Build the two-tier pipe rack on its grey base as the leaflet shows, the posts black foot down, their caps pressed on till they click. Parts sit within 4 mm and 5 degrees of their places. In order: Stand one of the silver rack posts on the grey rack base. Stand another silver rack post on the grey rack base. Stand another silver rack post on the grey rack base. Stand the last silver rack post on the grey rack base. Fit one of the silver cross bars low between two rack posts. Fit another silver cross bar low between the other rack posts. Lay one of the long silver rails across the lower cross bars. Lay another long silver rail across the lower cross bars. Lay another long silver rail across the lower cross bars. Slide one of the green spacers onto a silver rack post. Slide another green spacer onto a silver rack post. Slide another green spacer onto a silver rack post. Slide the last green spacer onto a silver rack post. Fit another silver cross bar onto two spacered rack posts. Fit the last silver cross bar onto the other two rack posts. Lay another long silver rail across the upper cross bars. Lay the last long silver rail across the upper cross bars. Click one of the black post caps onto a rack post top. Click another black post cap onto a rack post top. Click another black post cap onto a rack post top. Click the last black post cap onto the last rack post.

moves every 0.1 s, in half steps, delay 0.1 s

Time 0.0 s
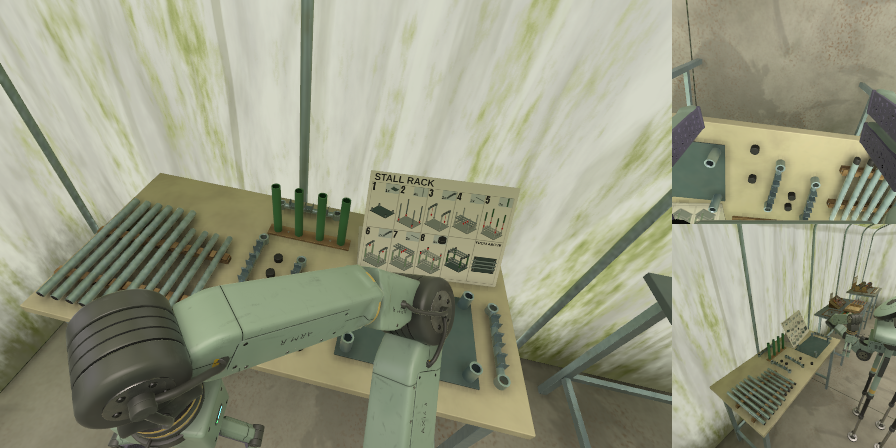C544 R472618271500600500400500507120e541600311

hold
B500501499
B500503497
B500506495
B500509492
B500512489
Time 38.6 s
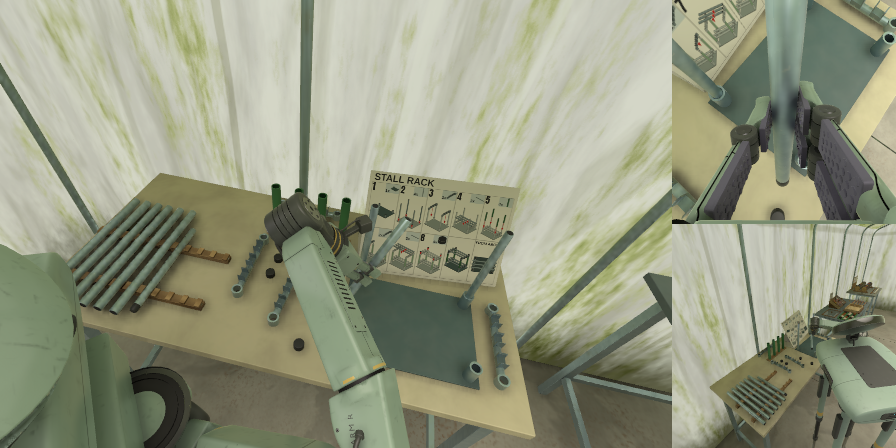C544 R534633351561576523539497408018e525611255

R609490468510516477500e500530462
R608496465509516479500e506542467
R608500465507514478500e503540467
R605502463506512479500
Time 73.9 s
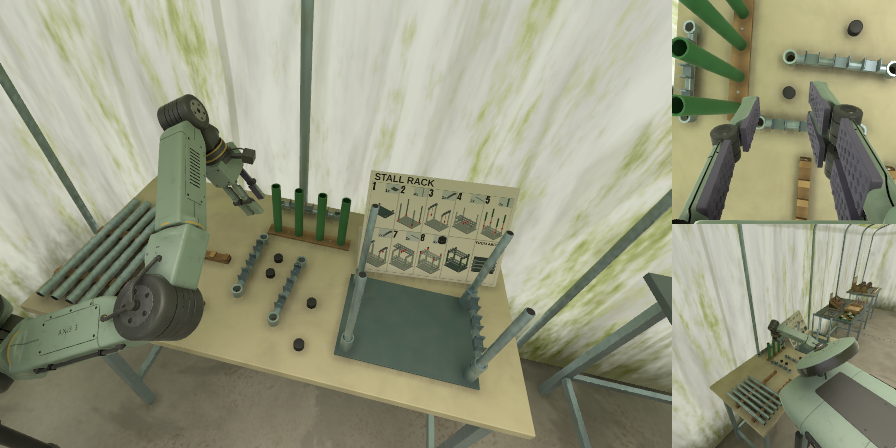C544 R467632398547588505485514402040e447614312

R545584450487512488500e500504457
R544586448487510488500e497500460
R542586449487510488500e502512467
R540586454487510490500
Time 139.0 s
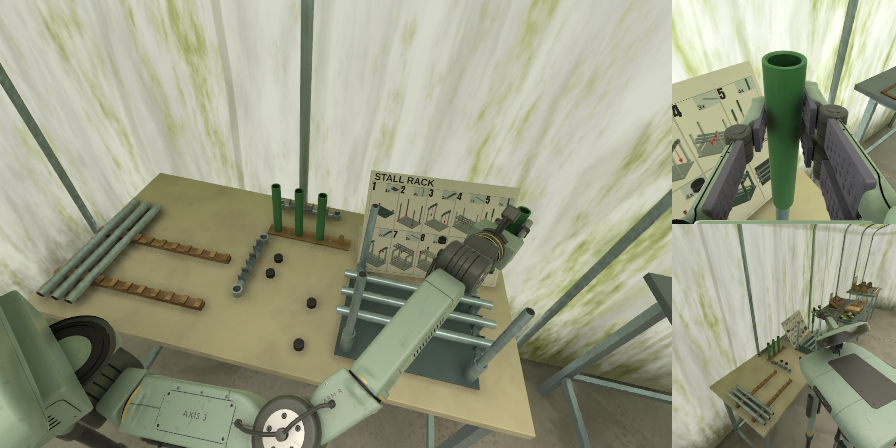C544 R610614370573520566567499426025e500634278

R500574500
R500572500
R500566503
R500558500
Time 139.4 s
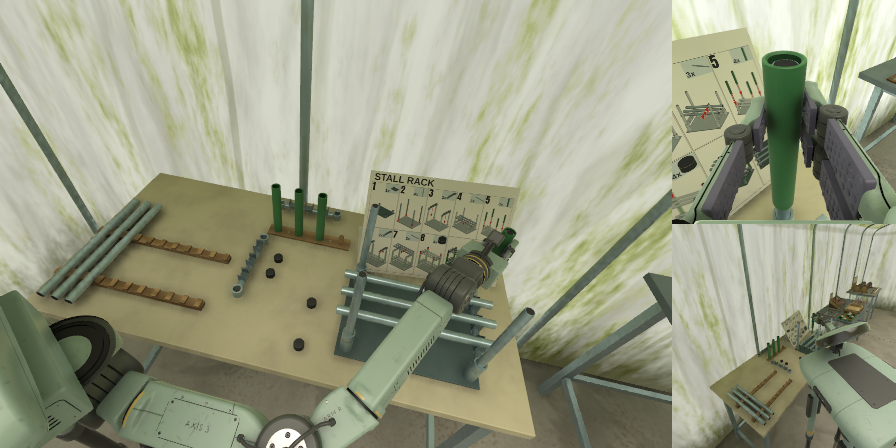C544 R610629370573520566567499426025e500642273

R500544500
R500526500
R500520500
R503516500
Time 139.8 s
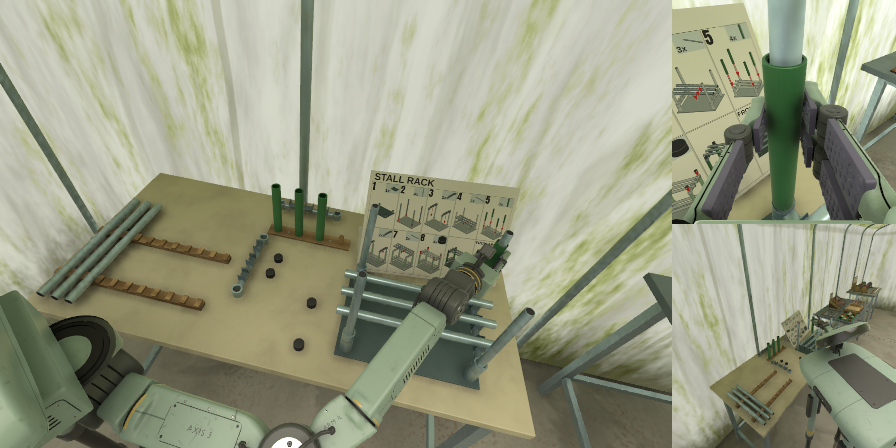C544 R610638370573520566567499426025e500647272

hold
hold
R503506500500500500518
hold
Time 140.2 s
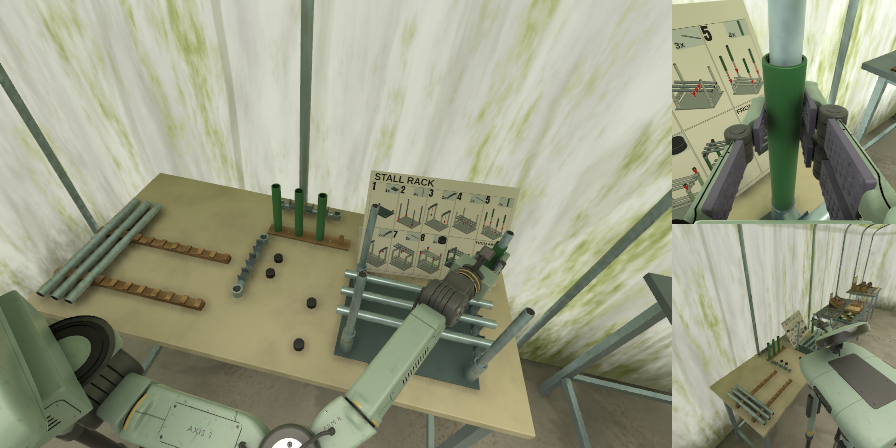C544 R610639370573520566567499426025e500648272

hold
hold
hold
hold
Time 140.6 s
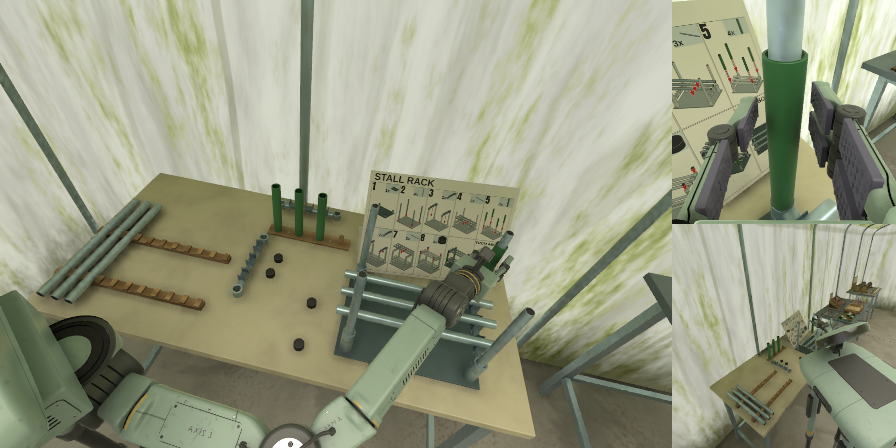C544 R611639370573520566567499426043e500648272

R494496495
R481492484
R466486470
R454484457
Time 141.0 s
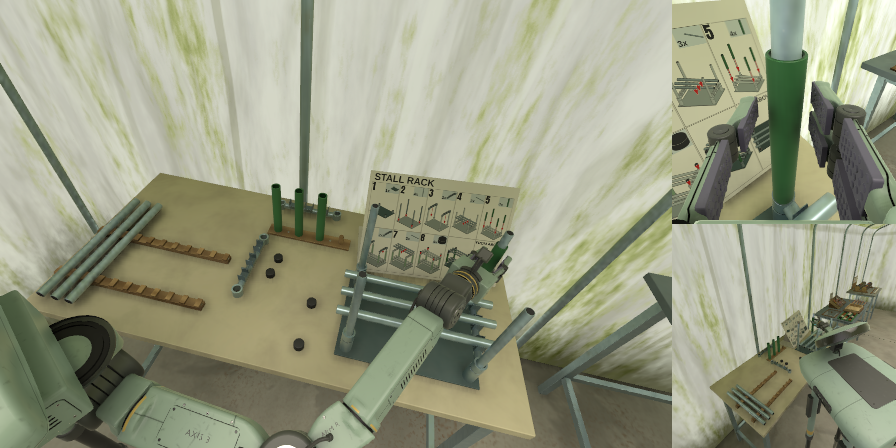C544 R608638368573520566567499426043e499648270

R440472459497496502500
R427454472495490506500
R415438486492484509500
R411434491490482510500
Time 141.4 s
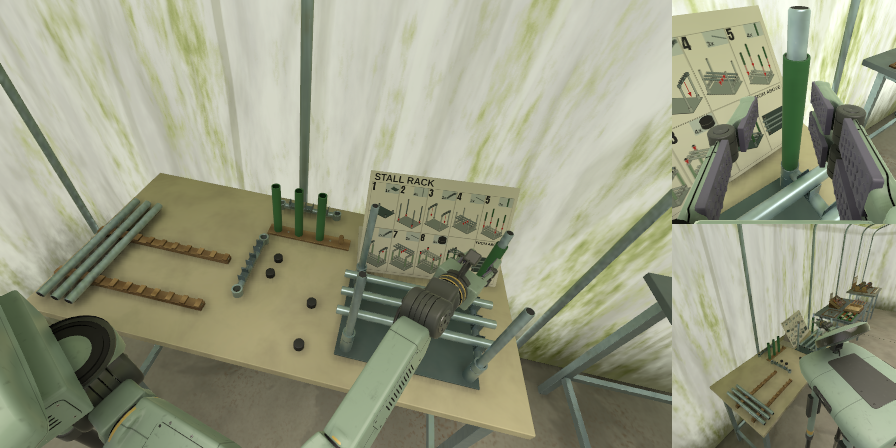C544 R594630360569523568570499429043e494646257

R410436496490482510500
R408440500489484508500
R405442506489486508500
R403444510490486507500
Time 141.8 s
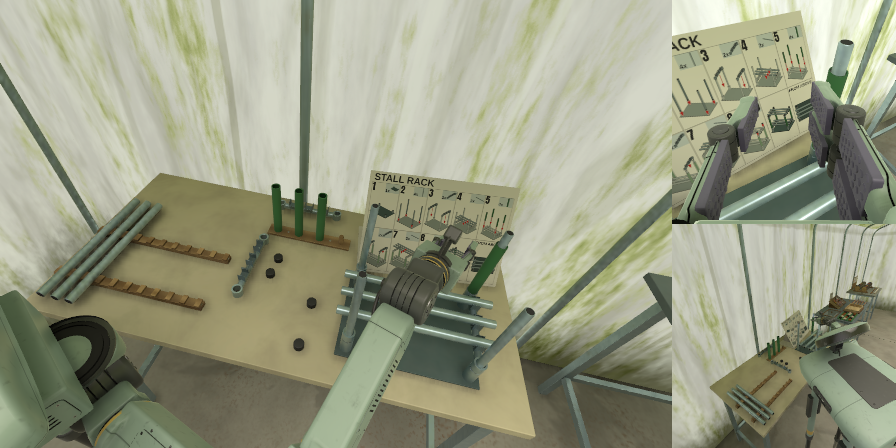C544 R575617359560533573578499437043e489636250

R400448516490488507500
R403458520492490506500
R399464528492492503500
R397472531492494503500
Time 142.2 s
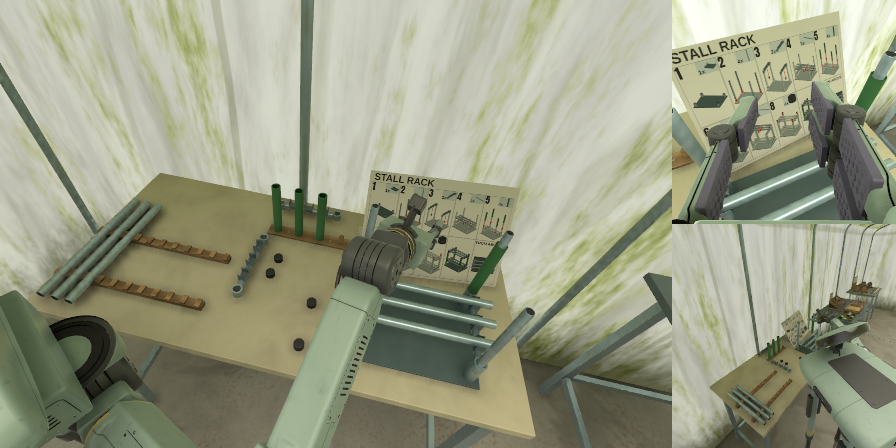C544 R554607363553540575582499443043e484626247

R397482536494496502500
R399492542496496501500
R404506548e493474510
R409520555e507490517
